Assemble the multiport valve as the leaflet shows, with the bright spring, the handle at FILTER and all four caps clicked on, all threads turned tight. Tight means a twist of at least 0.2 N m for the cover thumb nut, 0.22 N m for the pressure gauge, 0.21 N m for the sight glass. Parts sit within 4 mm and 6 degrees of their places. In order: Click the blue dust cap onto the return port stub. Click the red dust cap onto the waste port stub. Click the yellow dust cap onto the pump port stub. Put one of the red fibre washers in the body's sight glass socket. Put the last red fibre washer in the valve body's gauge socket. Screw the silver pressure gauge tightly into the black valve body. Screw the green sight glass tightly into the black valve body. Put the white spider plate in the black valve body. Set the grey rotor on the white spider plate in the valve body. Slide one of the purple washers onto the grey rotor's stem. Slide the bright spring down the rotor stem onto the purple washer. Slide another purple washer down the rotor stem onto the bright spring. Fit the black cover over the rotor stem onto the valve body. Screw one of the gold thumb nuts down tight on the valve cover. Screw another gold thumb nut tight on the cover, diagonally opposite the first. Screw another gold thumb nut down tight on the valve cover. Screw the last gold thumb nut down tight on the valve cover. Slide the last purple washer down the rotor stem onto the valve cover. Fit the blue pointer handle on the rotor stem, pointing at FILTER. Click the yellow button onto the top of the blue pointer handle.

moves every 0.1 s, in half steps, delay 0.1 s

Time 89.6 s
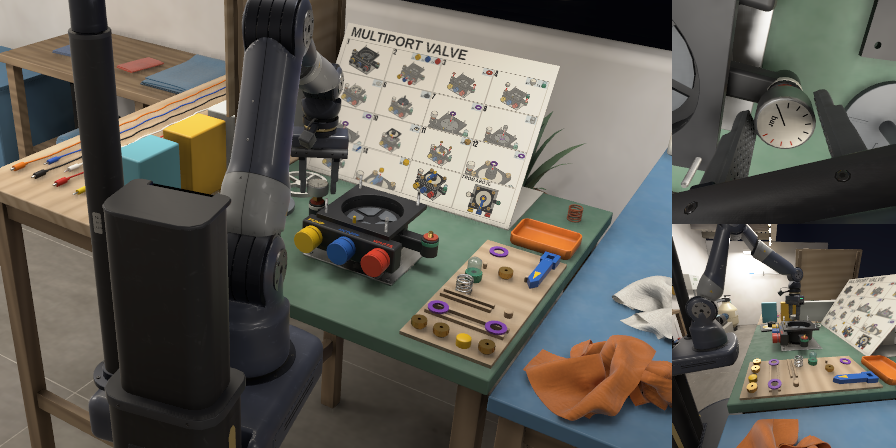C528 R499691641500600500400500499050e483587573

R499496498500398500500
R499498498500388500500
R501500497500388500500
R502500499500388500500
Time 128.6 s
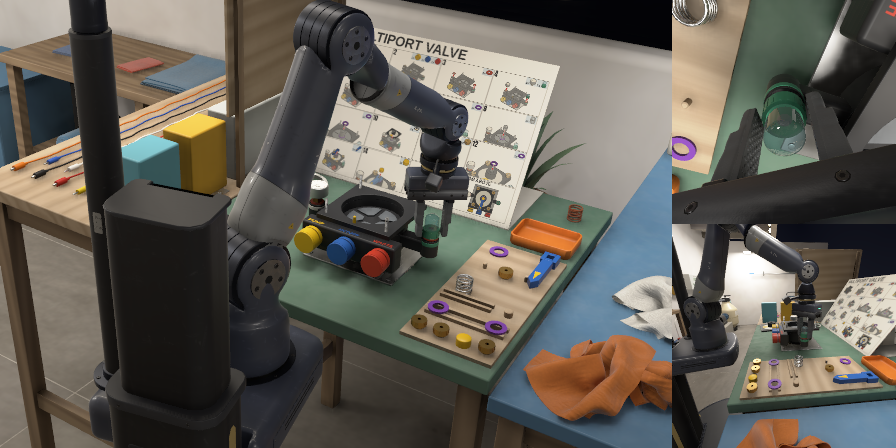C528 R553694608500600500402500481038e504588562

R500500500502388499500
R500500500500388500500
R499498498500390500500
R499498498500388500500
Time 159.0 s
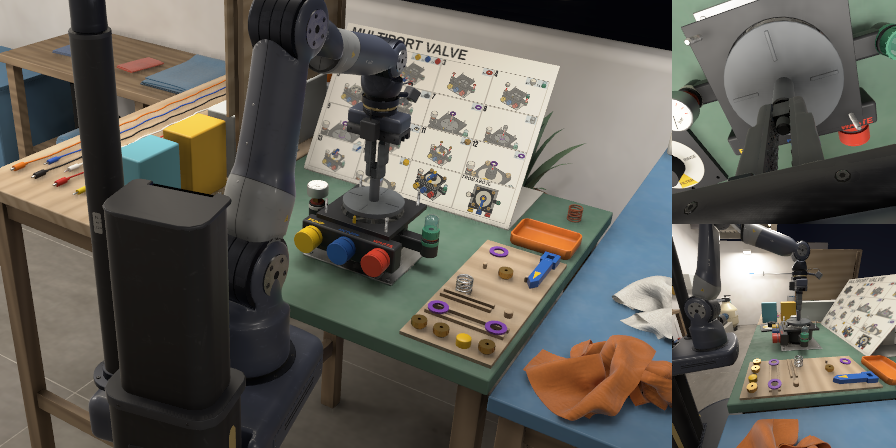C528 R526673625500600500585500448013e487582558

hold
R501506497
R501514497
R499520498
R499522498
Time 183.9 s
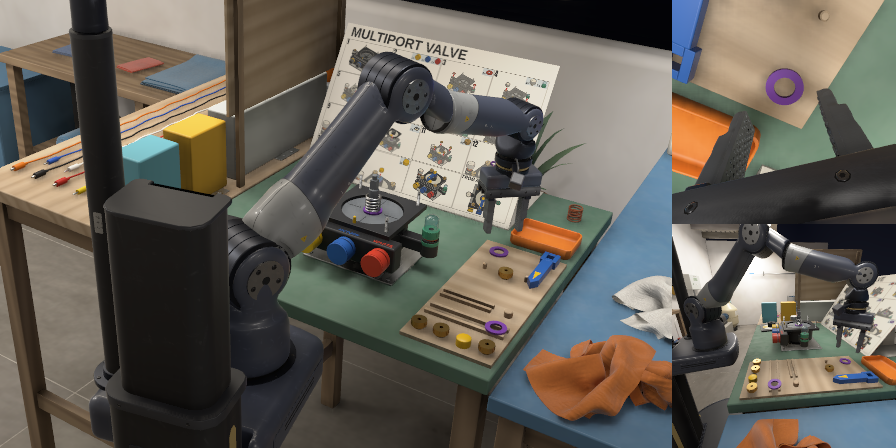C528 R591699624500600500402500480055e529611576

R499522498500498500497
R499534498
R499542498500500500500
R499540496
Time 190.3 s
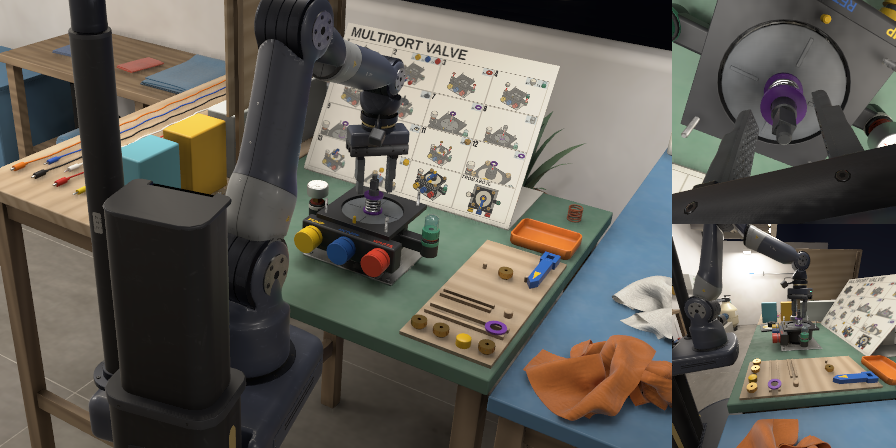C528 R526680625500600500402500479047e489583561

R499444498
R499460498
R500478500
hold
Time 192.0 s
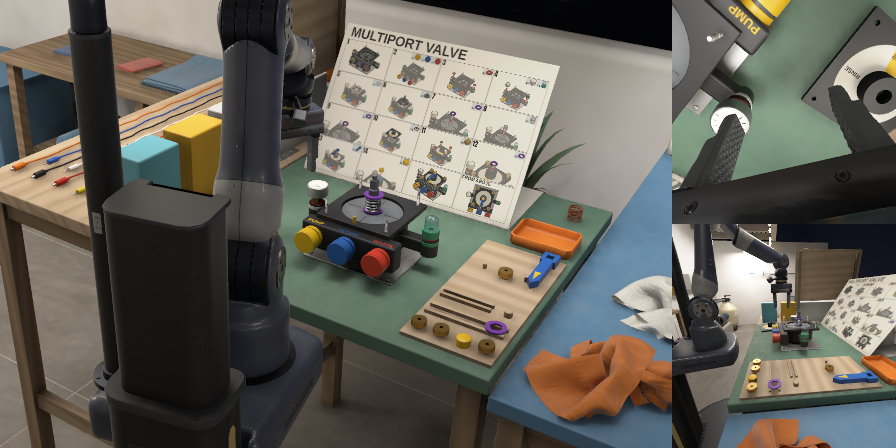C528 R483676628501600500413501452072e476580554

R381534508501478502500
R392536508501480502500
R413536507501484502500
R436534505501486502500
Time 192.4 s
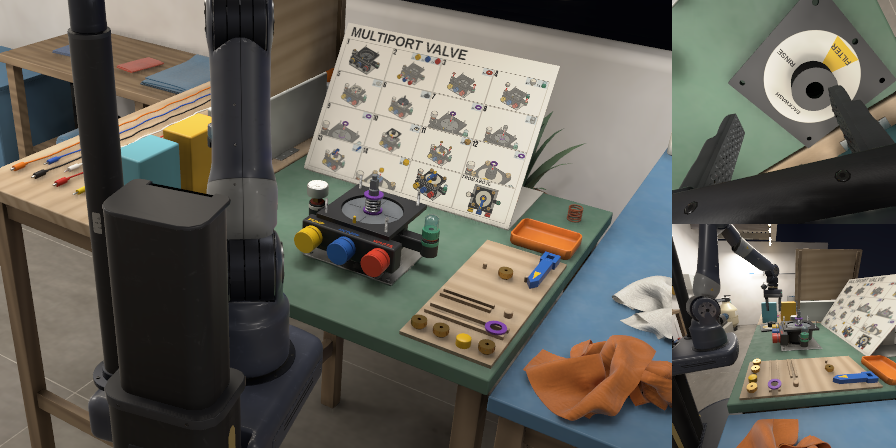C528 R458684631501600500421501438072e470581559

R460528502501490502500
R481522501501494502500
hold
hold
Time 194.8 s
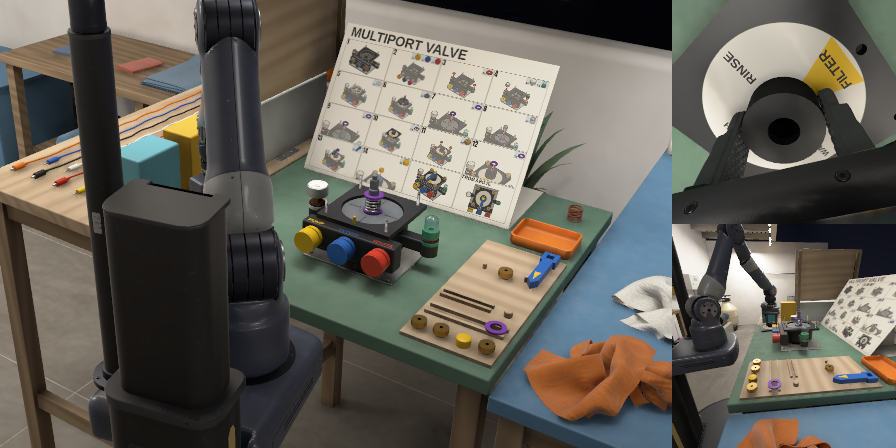C528 R451711631500600500425500433056e463589577

R502500499500500500490
R502500499500500500490
R502500499500500500490
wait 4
R501484497
R501464497
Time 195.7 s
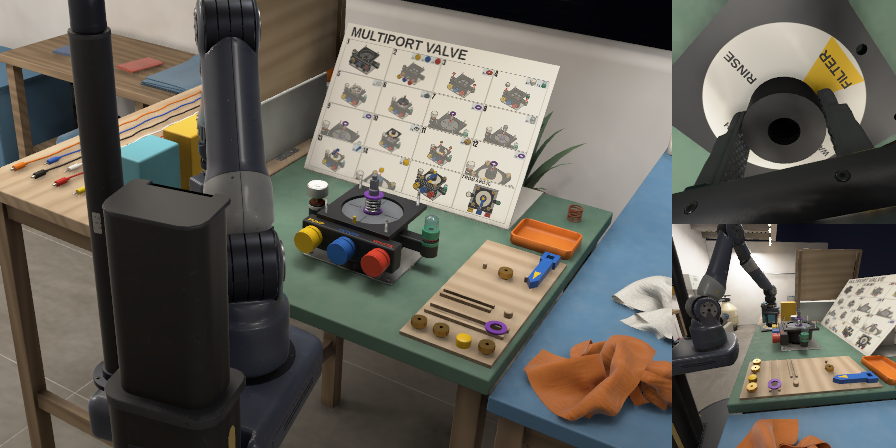C528 R451711631501600500425500433055e463589577

R502432499
R506408500
R516390498
R533386496500502500500
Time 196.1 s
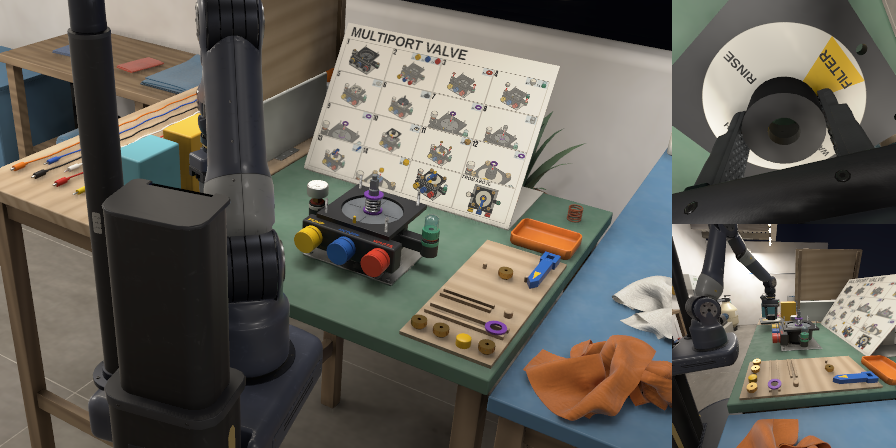C528 R452695631500600500425500433055e465585569

R558392496500504500500
R579406494500504500500
R597426492500504500500
R610444491500506500500
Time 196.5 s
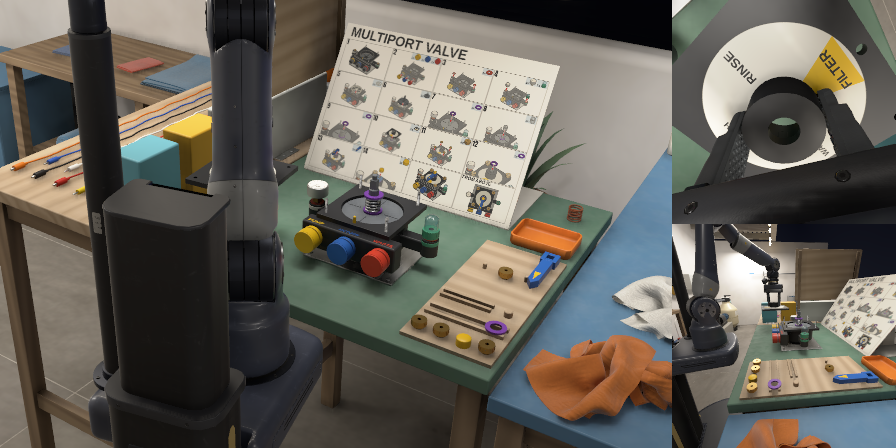C528 R465673630500600500424500435055e470580555

R621458492500506500500
R622468491499506498500
R622472491499506498500
R622474491499506498500
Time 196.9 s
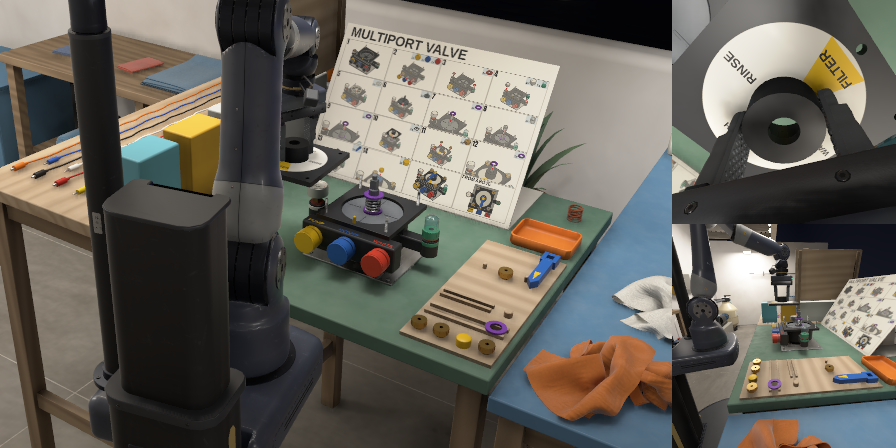C528 R490665628500600500421500439055e475579550

R622480491499506498500
R620488490500506500500
R612506491500506500500
R591524492501506497500
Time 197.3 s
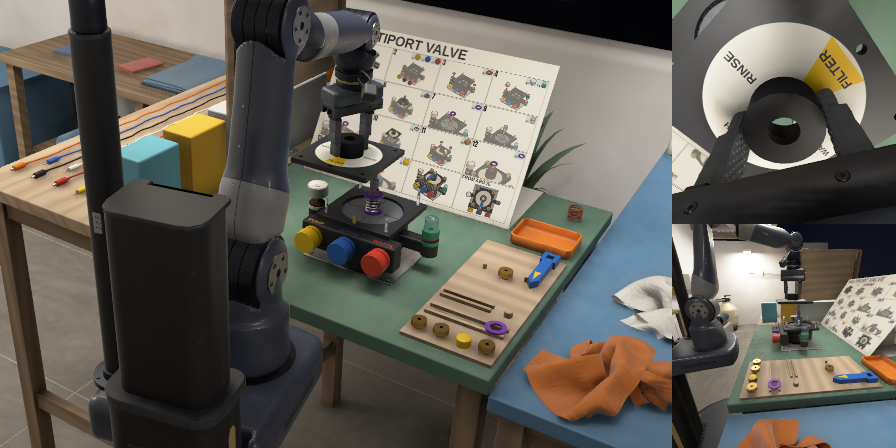C528 R516661626499600500418499443055e481580552

R554544495
R523554498
R504552499
R501546497
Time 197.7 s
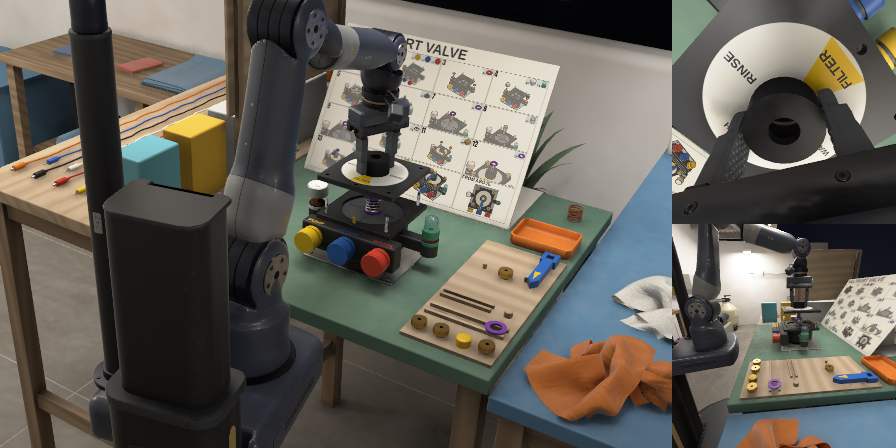C528 R526671625500600500417500444055e487582557

R499534498
R499522498
R500510500
hold
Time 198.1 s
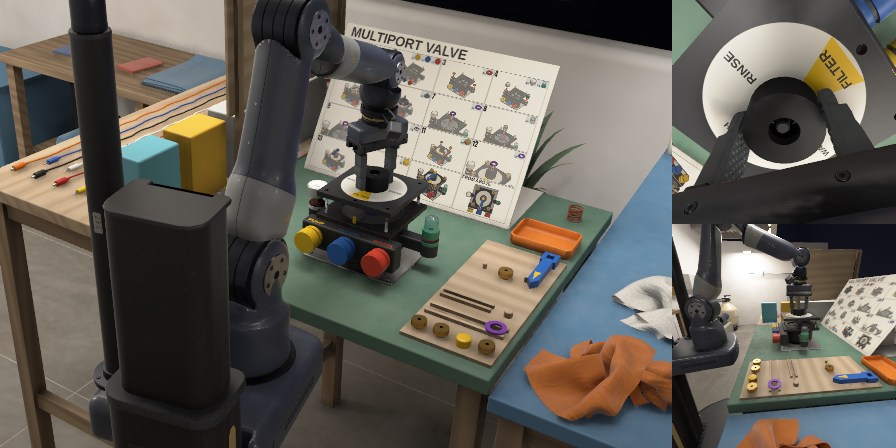C528 R526678625500600500417500444055e488583559

hold
hold
R499504498
R501510497
R501516497
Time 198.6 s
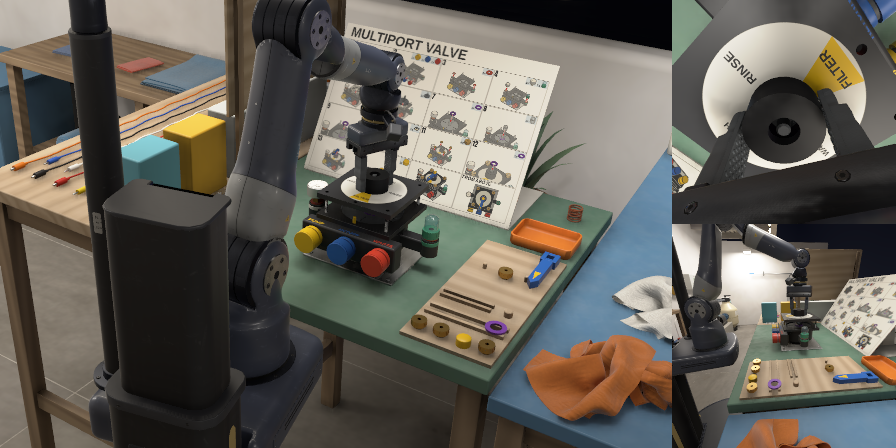C528 R526679625500600500417500444055e488583560

R501518497
R499524498
R499528498
R499522498
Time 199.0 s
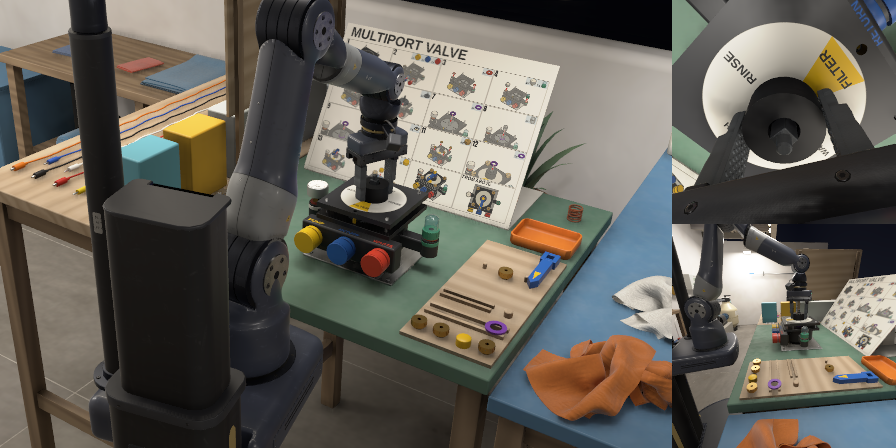C528 R526684625500600500417500444055e489584562

R499512498
R499504498
hold
hold
R500500500500500500510
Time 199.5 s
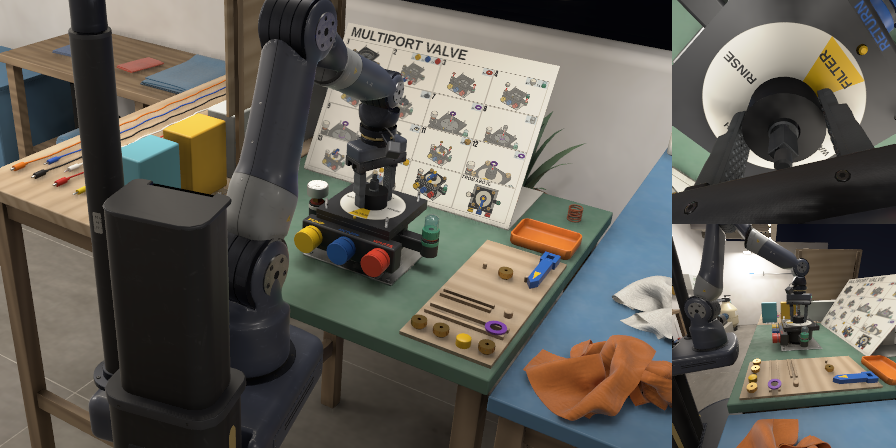C528 R526687625500600500417500444055e490584563

hold
hold
hold
R501494497
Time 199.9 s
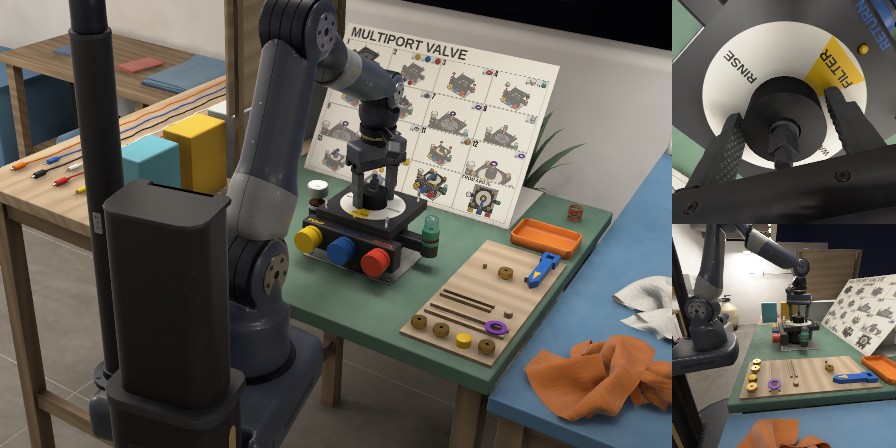C528 R526687625500600500417500444065e490584563

R501482497
R499464498
R499446498
R499440498
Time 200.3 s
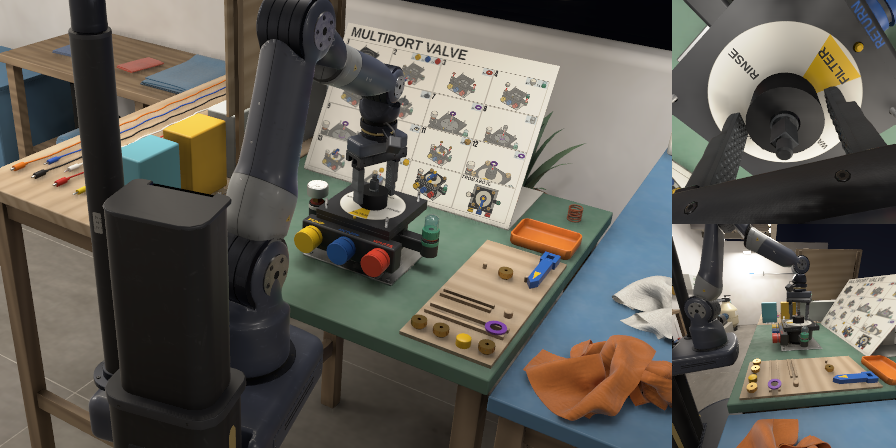C528 R526683625500600500417500444065e489584562

R500444500
R500458500
R500472500
R501486497
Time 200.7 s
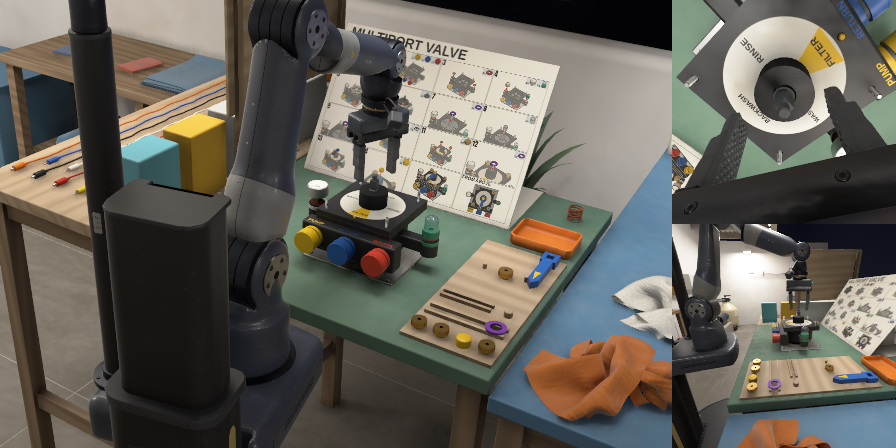C528 R526672625500600500417500444065e487582558

hold
hold
R500500500
hold
R508502497500496500478
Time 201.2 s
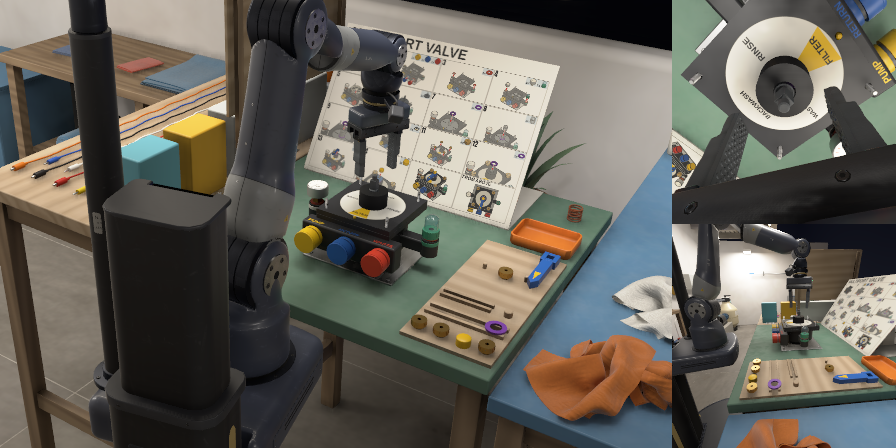C528 R526670625500600500417500444065e487582557

R522506490500488500500
R546512481500472500500
R575520472500454500500
R594526465500444500500
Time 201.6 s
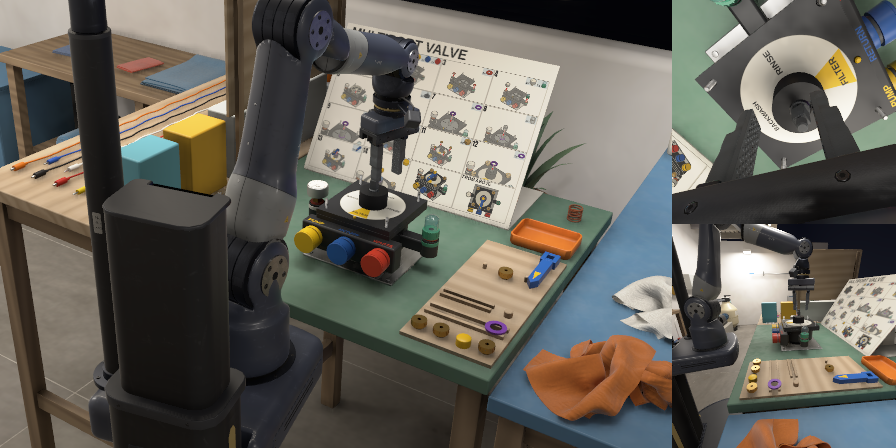C528 R533672622500600500427500432043e489582558

R605530461500436500500
R611530459500432500500
R611530459500432500500
R609532460499434498500
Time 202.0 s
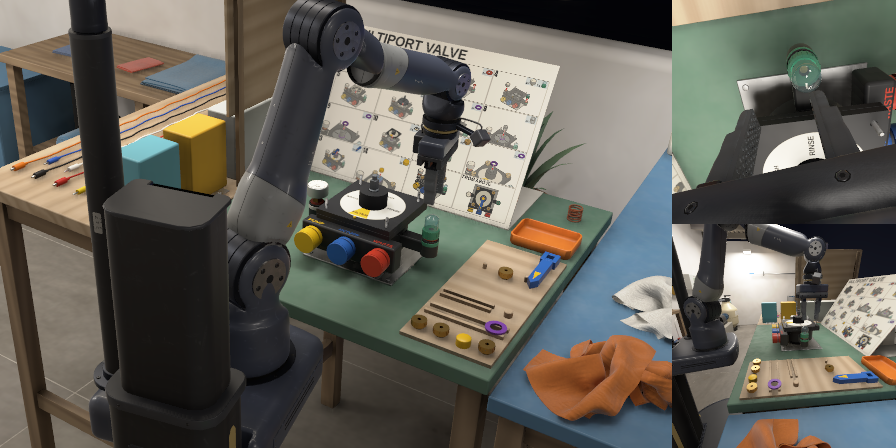C528 R556679614499600500467500406043e500586560

R610536457499432498500
R603540460499434498500
R594544465499436498500
R575548472502444499500
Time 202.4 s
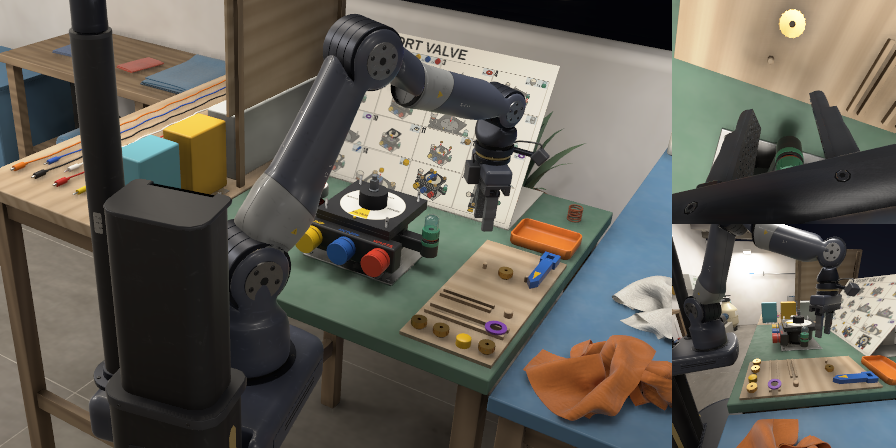C528 R579687605500600500516500401043e515593562

R554550480502458499500
R531542486499472498500
R512530493499484498500
R504518499499492498500
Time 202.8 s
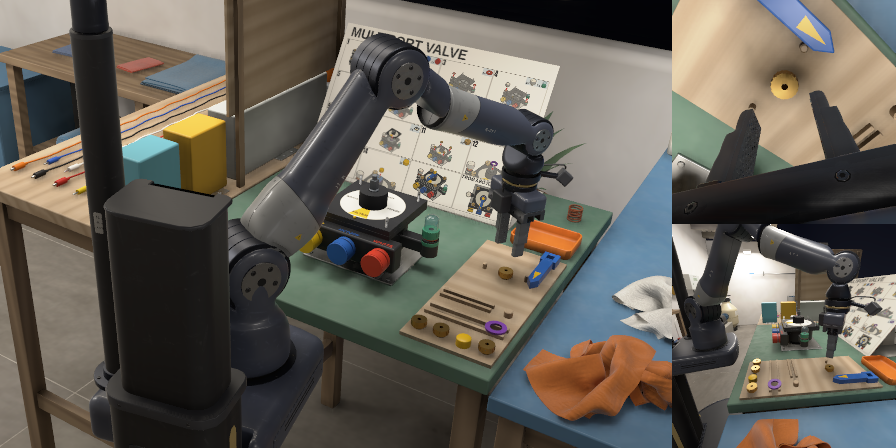C528 R590697601500600500543500410043e525600563

hold
hold
hold
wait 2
R499510498500500500495
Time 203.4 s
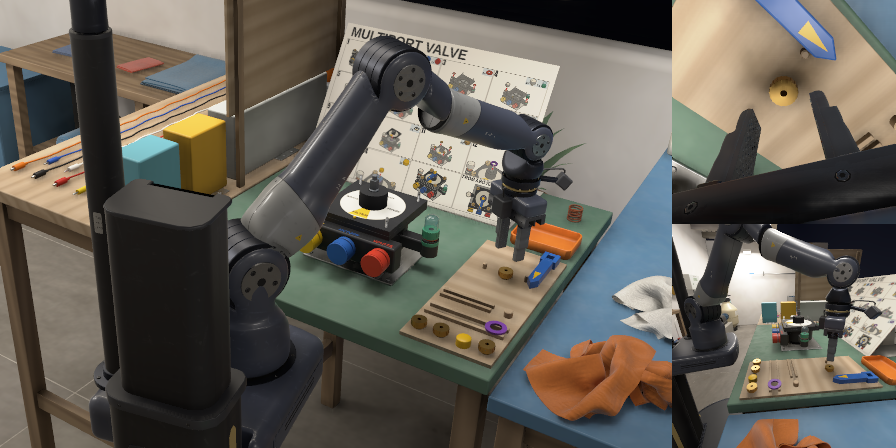C528 R590699601500600500545500411043e526601564

R499522498
R497536499
R497542499
R498540501
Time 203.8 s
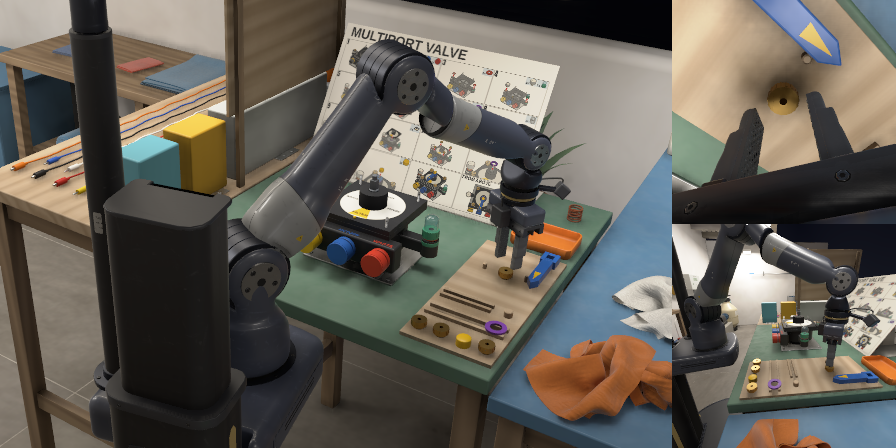C528 R590705601500600499545499411038e527603565

R500530500
R499522498
R499514498502500499500
hold
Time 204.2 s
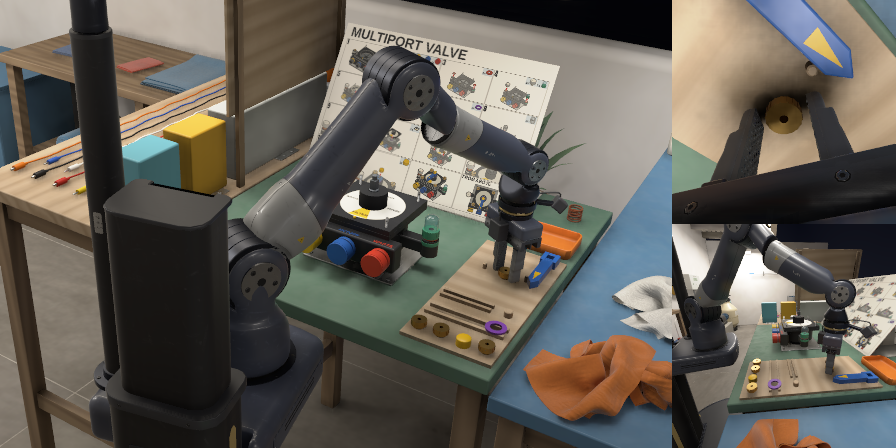C528 R590711601500600500545500411038e530606566

hold
R497498499500500500493
hold
hold
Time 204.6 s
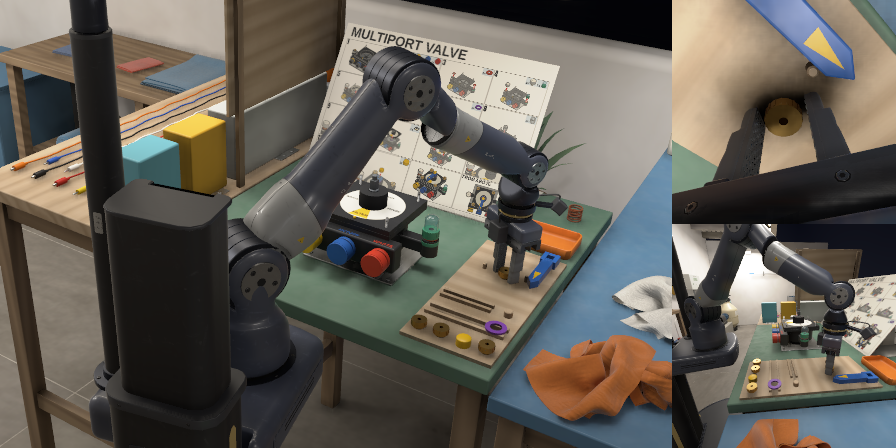C528 R590711601500600500545500411032e530606566

R500500500500500500493
hold
R499500498500500500493
hold
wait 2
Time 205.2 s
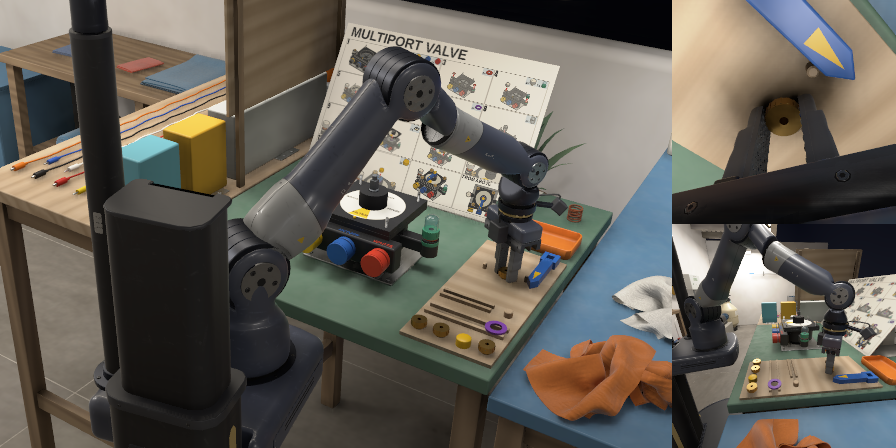C528 R590711601500600500545500411026e530606566

hold
R497482499
R497462499500496500500
R492434501500474500500
R481414501500450500500
R466416500500430500500
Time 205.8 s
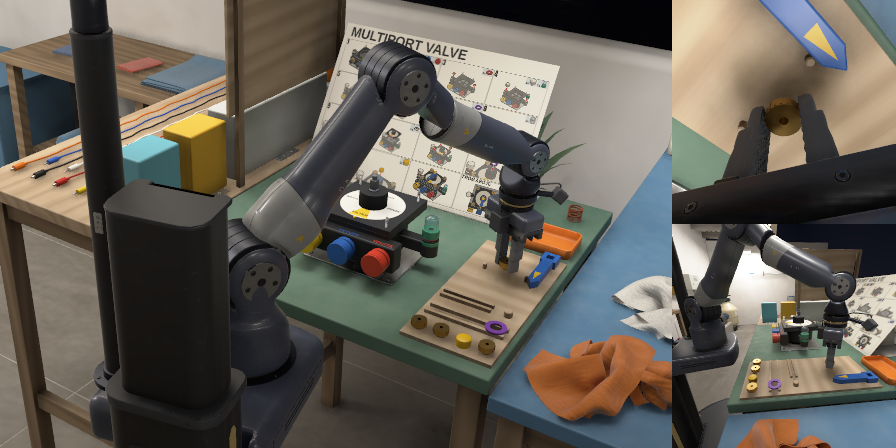C528 R589704601500600500552500415026e527603564

R453432500500416500500
R445450501500412500500
R440462499500412500500
R438472499500412500500
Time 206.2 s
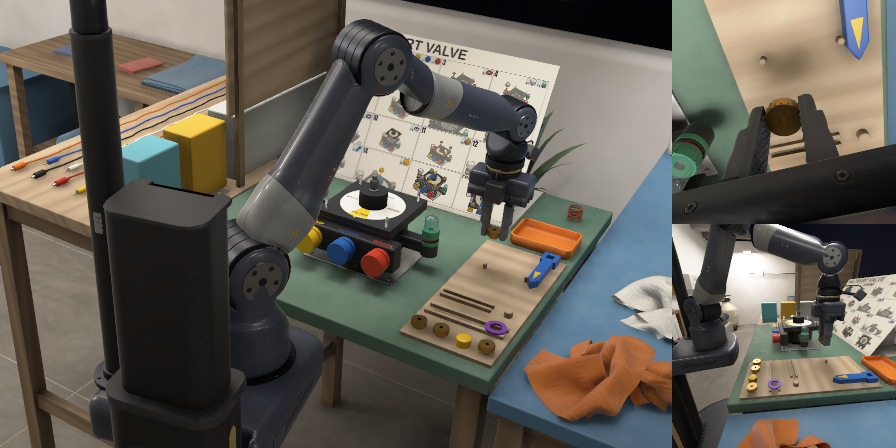C528 R580689601500600500591500459026e516594561

R438476499500410500500
R438478499498410501500
R438478499498412501500
R436478500500410500500
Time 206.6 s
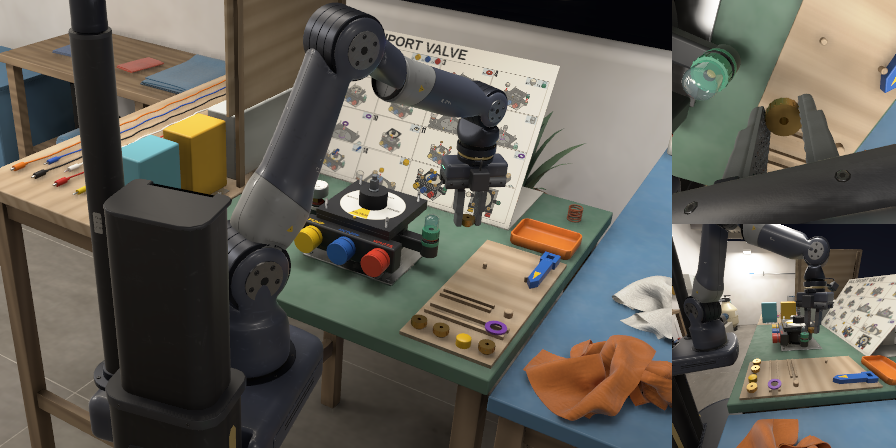C528 R566684602501600500597499524026e506587557

R438480499501412502500
R438480499501412502500
R436478500500412500500
R436478500500412500500
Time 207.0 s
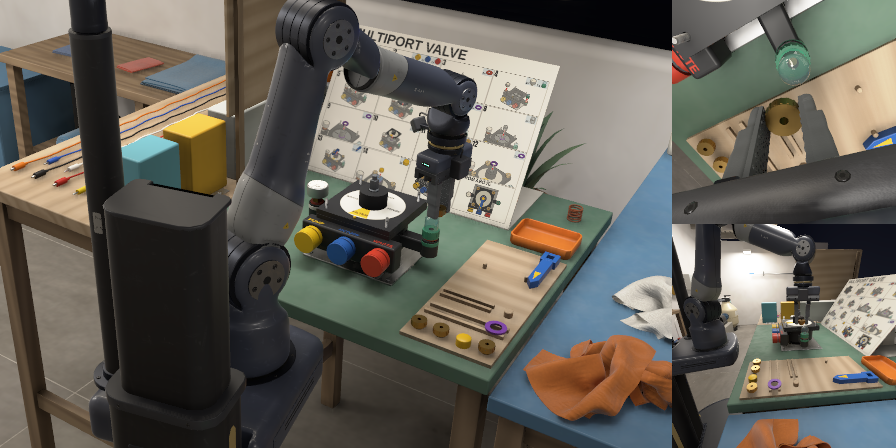C528 R553679602500600500560500580026e496583553

R438480499498410501500
R442484500498410501500
R447490500501414502500
R453498500501420502500
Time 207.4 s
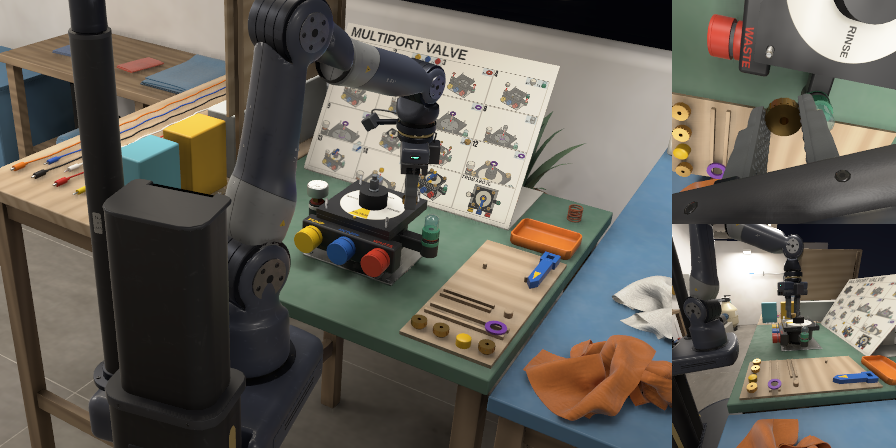C528 R539675602500600499498501600026e487580548

R466506500500430500500
R478514499500448500500
R489520498501468502500
R497522499501484502500
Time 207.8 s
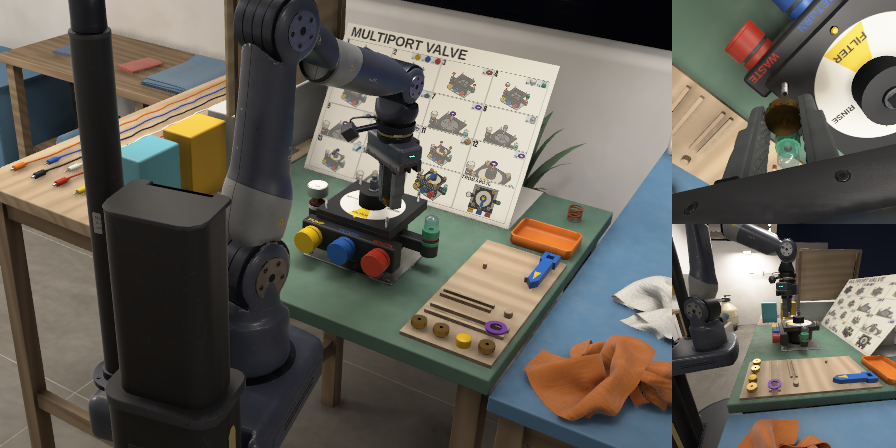C528 R531677602500600499448501585026e484579546

R500522500
hold
hold
hold
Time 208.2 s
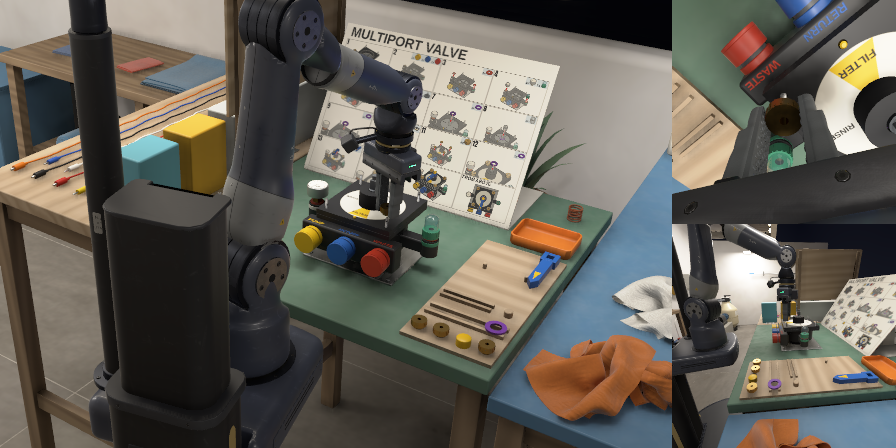C528 R531681602499600500442500581026e485579548

R501508497
R502516499
R500520500
R500522500501500497500
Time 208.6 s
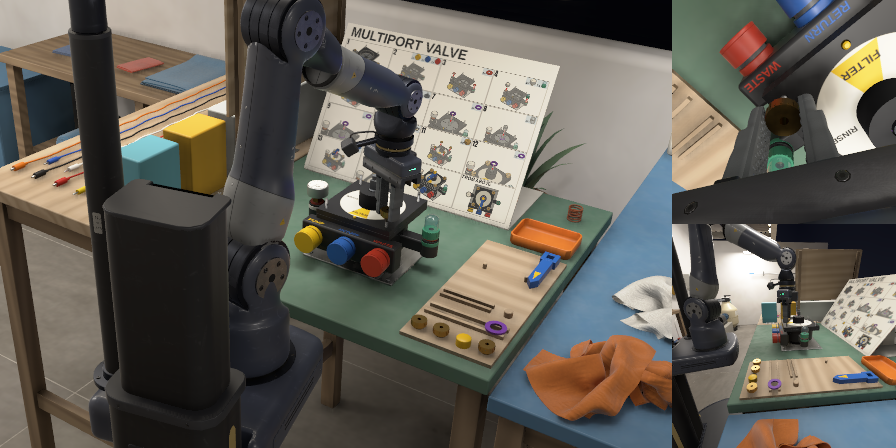C528 R531683602499600500442500582026e486580548

R499518498
R499514498
hold
hold
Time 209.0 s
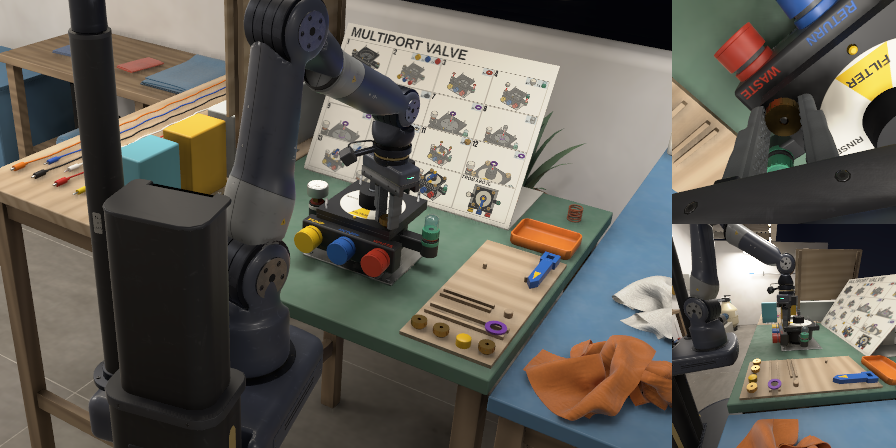C528 R531687602501600500442500582026e487580550

R500502500500546500490
R499502498500594500500
R499502498501612502500
R499502498501614502500
